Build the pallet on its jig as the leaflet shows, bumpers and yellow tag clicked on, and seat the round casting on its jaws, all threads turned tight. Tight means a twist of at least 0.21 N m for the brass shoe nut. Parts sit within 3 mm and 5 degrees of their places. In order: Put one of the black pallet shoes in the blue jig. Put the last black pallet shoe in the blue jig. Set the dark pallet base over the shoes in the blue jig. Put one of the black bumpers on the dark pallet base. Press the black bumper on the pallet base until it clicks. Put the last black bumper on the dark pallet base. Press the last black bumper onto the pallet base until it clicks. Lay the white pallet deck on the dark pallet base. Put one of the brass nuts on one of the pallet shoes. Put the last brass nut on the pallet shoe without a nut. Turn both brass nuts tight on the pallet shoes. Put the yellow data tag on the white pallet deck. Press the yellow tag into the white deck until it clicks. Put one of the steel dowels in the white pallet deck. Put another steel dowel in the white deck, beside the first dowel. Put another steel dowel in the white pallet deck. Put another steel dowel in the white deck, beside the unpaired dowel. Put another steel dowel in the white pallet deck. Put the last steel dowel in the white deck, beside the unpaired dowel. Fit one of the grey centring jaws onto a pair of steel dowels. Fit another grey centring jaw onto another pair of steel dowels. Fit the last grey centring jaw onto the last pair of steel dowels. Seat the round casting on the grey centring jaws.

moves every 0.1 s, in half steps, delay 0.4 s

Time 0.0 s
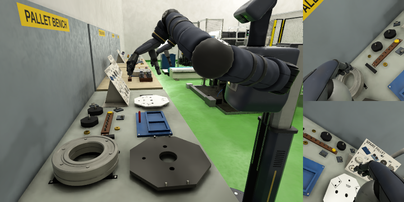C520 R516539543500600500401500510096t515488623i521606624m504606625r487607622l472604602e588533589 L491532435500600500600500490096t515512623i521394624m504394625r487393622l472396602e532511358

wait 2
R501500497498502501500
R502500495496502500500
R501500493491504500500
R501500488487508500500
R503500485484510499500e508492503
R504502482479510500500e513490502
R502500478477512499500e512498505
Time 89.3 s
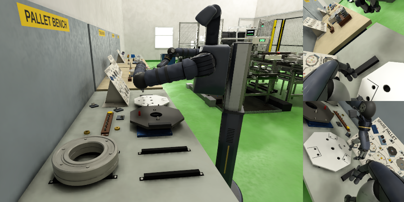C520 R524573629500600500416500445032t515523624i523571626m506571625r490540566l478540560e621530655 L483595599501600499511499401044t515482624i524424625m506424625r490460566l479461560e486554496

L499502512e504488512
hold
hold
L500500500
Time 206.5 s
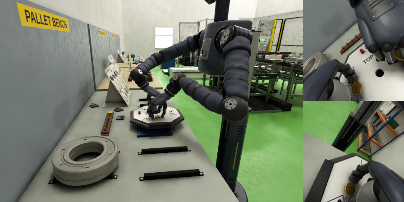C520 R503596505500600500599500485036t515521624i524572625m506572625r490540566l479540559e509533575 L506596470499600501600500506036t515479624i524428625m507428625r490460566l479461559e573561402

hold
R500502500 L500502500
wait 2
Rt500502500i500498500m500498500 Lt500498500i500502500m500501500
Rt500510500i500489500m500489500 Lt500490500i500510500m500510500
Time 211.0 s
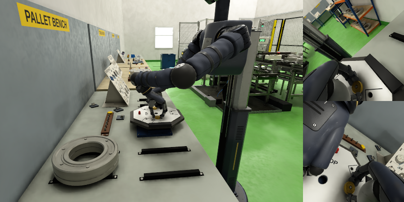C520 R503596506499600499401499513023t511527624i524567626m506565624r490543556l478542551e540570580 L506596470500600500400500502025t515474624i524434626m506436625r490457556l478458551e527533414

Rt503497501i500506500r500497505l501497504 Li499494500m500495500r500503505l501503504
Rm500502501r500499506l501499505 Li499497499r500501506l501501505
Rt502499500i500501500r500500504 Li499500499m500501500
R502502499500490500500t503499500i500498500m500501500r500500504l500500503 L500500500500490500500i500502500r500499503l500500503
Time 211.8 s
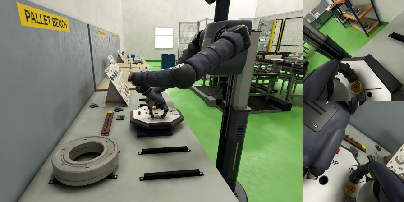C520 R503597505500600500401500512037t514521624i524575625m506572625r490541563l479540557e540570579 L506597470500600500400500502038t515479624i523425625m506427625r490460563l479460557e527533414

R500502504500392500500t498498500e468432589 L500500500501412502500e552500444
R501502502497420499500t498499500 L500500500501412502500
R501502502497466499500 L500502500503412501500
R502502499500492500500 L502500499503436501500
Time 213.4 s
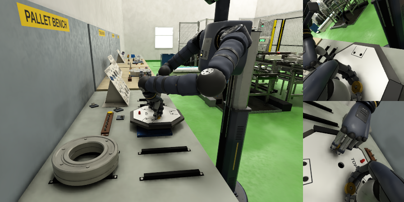C520 R503596505499600500432500427025t515526625i524566625m506566626r490540566l478539559e532554603 L506597470500600500457500410023t515473624i524434625m506435624r490460565l479460559e546534395

R500502500500534500500l500500498 L502500504500552500500m500519492r500500497l500499498e463498528
R500502500500548500500t505539481i495479492m499479490r500500497l500501498 L503500501500570500500r500500497l501499498
R496502502500552500500t508537483i497480493m501481491r500500497l501501498 L504500500499576498500t501460480m499518492l500499498
R496502505500552500500t509534485i497482494m501482492l500501498 L504502500499578498500t499462481m500516492r500499498l500499498
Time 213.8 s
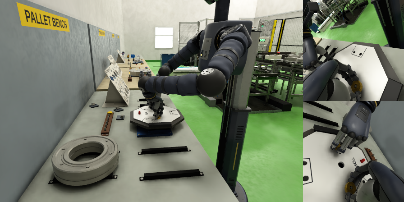C520 R503597505500600500431500427020t516529624i526563625m507565625r490540563l479540556e532554603 L506597470500600500455500411021t515470624i524434625m506435624r490460561l479460556e546534395

R497502504501552502500t510532487i497484495r500501497l500501498e512526458 L504502498499578498500t497463482i498524491r500499498l500499498
R497502504503552501500t511530489i496486495m499483493l500501498 L504502495497578499500t494464483m501513493
R497502504502554499500t512527490i497487495m499484493 L504502498497578499500t491465484i497523492r499499499
R499502503500554500500t514525492i496488496m499485494r499501499 L502508495496560497500t499471486i497519493l500500499
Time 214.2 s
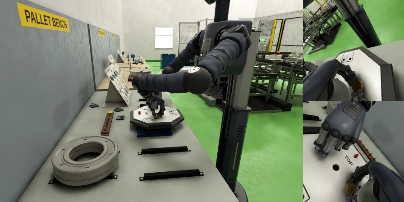C520 R504597505500600499411500454020t510529624i525563625m506565625r490540559l479540554e535561597 L506596470499600500418499443020t522470624i523433625m505438624r490460558l479459553e537534402

R499502503501552502500t514523493m500487495l500500499 L499510494499528498500t501472487i497514495m500512494r499499499
R498504501503540501500t515522493r500502499 Lt501474488i498513495m500511494r500498499
Rt514523492i497485495m500490496 L499512494t500476489i498512496m500510495
Lt500478490i498511496
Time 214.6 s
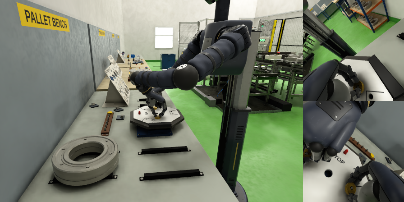C520 R503596505500600499400500491019t508530623i525563625m506565625r490541557l479542551e538566587 L506595471499600500400499496012t518465622i524439624m506438624r490458557l479458551e528533412

R500504496500502500500t515524491i497484494 Lt499479491m500509496
Lt499480492i498510497m500508496
R500502496t507512497i498492498m500495498 Lt499484494i498508498m500506497r500501501l500500501
Rt498500500i500499500m500501500 Lt498496499i499500500m501499500r500500503l500500503
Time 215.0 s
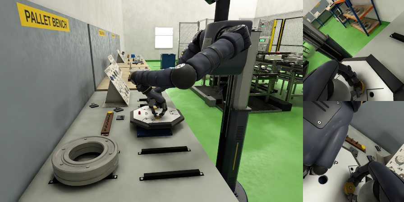C520 R503596505499600500401499512019t509530623i525565626m506563625r490543556l478542551e540570579 L506595471499600500400499502012t519465622i524438624m506438624r490457556l478458551e527533414

Rt498498500i500501500m500502500 Lt497510501i500492501m501491501r500502505l501502507
Rt499497500i500502500m500503500 Lt497514502i501489501m501490501r500502508l501502505
Rt501497500i500504500m500504500 Lt497517502i501488501m500491501l500501503
Rt503493500i499509500m500508500r500498502l500499502 L499510498t497518503r500501505l500500502
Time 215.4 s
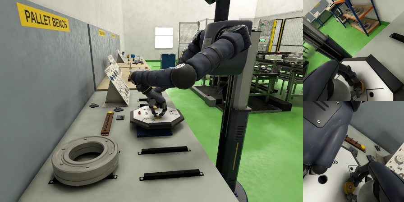C520 R503596506499600500401499513020t511529623i525566626m506563625r490543556l478542550e540570579 L506595471500600500400500502012t518465622i523438624m505438624r490457556l478458551e527533414

Rt504494500i499508499m501508500r500499504l500498505 Lt497519503i500498500r500500502
R497502499t504496500i499508499r500497505l500499504 Lt500505501i500501500
Rm501501500r500499506l501499506 Lt501498500l500500501
Rt503500501i500501500
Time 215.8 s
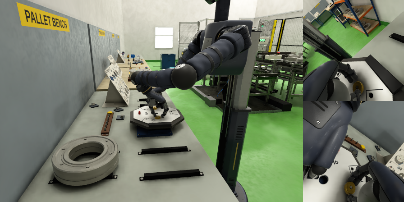C520 R504597505499600500401499513027t509526624i525568626m506567625r490543556l478542551e540570579 L507596470499600500400499503031t516473623i524427625m506428625r490459564l478460557e527533414

R500500500500490500500t502504500i500498500r500500504l501499504 L500500500500490500500t501496499e500494496
R500500500500474500500t502511499i500494500m499496499r500500501l501500500e488486529 L500500500500474500500t501497499l501500501
R498502501500456500500t502518496i499491499m499493498r500500497l500500497 L500500500500454500500
R498502501500436500500t500496501i500499501m500501501r500500502l500500501 L500500500500436500500t500499500l501501501
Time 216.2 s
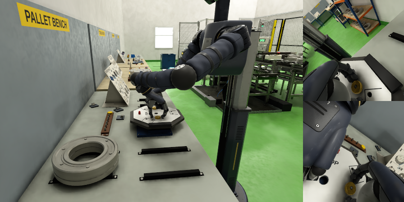C520 R503597505499600500401499513039t513521624i524576625m507573625r490540562l479540557e540570579 L506597470500600500400500502041t514483625i524427625m506427625r490459566l478460558e527534414

R498500501500424500500t500492501r500500502 L500500500500426500500
R496500502500420500500t499490502i501504501r500500502l500500502e476452574 L500502500502422499500
R498502501499420498500t499493501i501503500r499500501l500500501 L499500498503420501500
R501502502499422498500t499498500 L499500498501422502500e552494448
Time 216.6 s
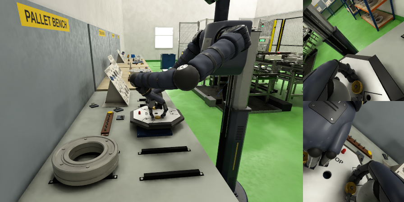C520 R504597505500600500401500487025t516528623i523569624m506568624r491540563l479539557e538568585 L506597470500600500403500477037t515479624i524427625m506427625r490459566l479460559e529534411

R501502502498442501500r500500501 L502500499500444500500
R501502502498474501500 L500500500502474499500t500501500
Rt499501500i500499500
Rm500498500
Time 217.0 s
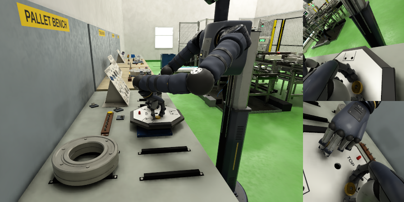C520 R503597505500600501425500434039t516519625i524573625m506573626r490540565l479539559e533558599 L506597470500600499433499426037t515479624i524427625m506427625r490459566l479461560e539535401

R498502501t500510500i500491500m500490500 Lt500492500i500509500m500509500
Rt500513500i500488500m500488500 Lt500489500i500511500m500512500
Rt500513500m500494500 Lt500489500i500510500
Rt500506500m500499499 Lt500496499i499501499m500500499l500500499
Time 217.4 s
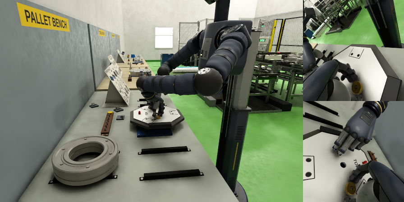C520 R503597505499600500439500421039t515519625i524574625m507573626r490540566l479539560e531553604 L506597470500600500448500414038t515479624i524427625m506427625r490459566l479461560e544534396

Rt501512496i498495498m499493497r500500499l500500499 Lt502479493i498508497m500506496r500500498l500500498
Rt503526490i497488495m499485493r500500497l500500498 Lt504464484i497516493m499514492r500500497l500500497
Rt504536484i497482493m499480491l501500497 Lt505460480i497520492m499517491l501500497
Rt504536484r500500497 Lt505459479i497523491m499520491r500500497
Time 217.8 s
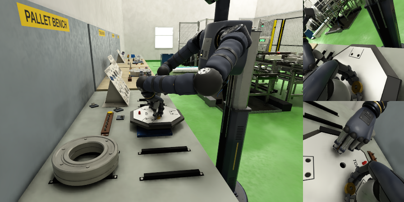C520 R503596505499600500439499421024t515526626i525565626m507566626r490540566l479539560e531553604 L506596470500600500448500415025t515474625i524434626m506435626r490459566l479461560e544534396

R498502501500514500500t505540481i497480492m499479490r500500497l501501497 L502500504500514500500t505460480i497524491r500500497l501499497
R500502500500534500500r500500497 L502500504500534500500
R500502500500546500500t505538483i496481493r500500497l500500498 L502500504500548500500r500500497l500500498
R498502501500550500500t506536484i496483494m500480491r500500497l500500498e513530468 L501502502500552500500t503460480m502517492l500500498
R496502502500552500500t508534485i496485494m500481491l500500498 L503502501500552500500t500461481r500499497
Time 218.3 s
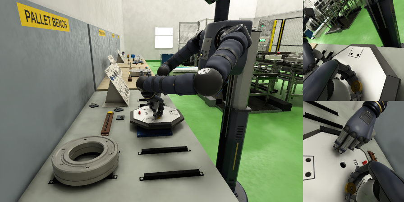C520 R503597505499600500439500421021t515528624i525564625m506565625r490540563l479539557e531553604 L506597470500600500448500415021t515471623i523434625m505436624r490460563l479461556e544534396

R497502504500552500500t511531487i497487495m499483493r500501497l500501498 L504502500499552498500t498463482m502515493l500499498
R497502504501552502500t512528490i497488496m498484494l500501498 L504508495498552496500t501471485i500521492
R497502504503554501500t514525491m498482493 L503510492497552499500t502472487i500515495m500511494r499499499l500499499e471494531
R497504504502540499500t514524492m499483493r499501499l500501499 L503512489497538499500t501475489i500514496m500509495r499499499l500499499
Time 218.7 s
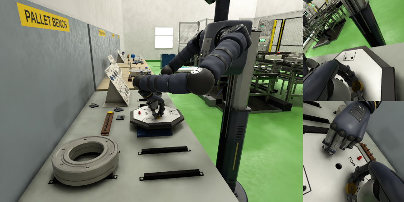C520 R504597504500600500418500442020t510529624i525562625m506565625r491540560l479539554e534559599 L506596470499600500424499435020t520470624i521433625m504438624r490460559l479461554e538535402

R502512499502518499500t505514495i498494498m499489495r499502499 L502512487497518499500t500478490i499512496m499506496
Rt505516494i498493497 L503514489499506498500t500484493i500511496m500499500r500499499l500499499
Rt505514495i499494498 L495512491t497518508i501498502m500490506r500502507l501502506
Rm499490495 Lt497521509i502495503m501489506r500502507
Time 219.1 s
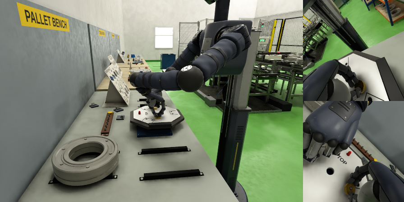C520 R503595505499600499403499478011t512536622i524560624m507563625r491541557l479541552e537565590 L506595472499600501405499467010t519465622i522438624m506442623r490459557l479460552e531534409

Rt505510497i499496499m499493497r500500501 Lt497527507i502485503m501482504
Rt504500500i499503501m500500499r500499504l501499503 Lt498526504i502482501m500481502r500500502
Rt504489502i500510501m500508500r500498508l501497505 Lt498528503i500486500m500481502r500500502l500500502
Rt504486502i500512501m500510500r500499505l500499505 Lt498529503i499497499m500495500r500500502
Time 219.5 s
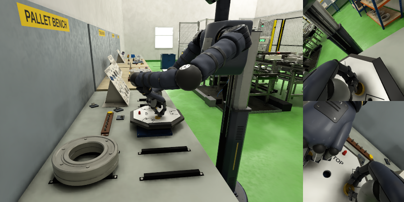C520 R503595505498600499401498485011t511535622i523560624m506563625r490542556l478541551e538566588 L507595471500600500403500475000t518451617i523441623m506446621r490458557l478459552e530533410

Rt504483502i501513501m500510500l500499503 Lt498528503i499503499m500501500r500500502l500500502
Rt504481503i500506500m500504500r500500502l500500502 Lt499511501m500504500
Rt504480503i500501500l501499502 Lt500495500i500502500r500500501
Rt505480503r500500502l500500502 Lt501489500
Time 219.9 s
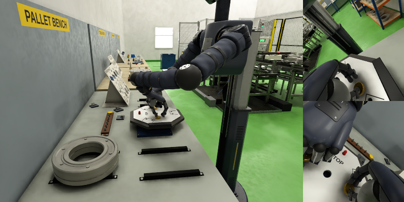C520 R503595505498600499401498485013t512535622i523562624m506564625r490541560l479540554e538566587 L507595471500600500403500475026t516466621i525424626m506425625r490460564l479461557e530533410

Rt502490501r500500502
Rt500501500l500500501 Lt501487498i499506499m500506498r500500499l500500499
Rt499505500 Lt502476494i499513497m500512496r500500497l501500497
Rt499507500 Lt502474493i499514497m500513496
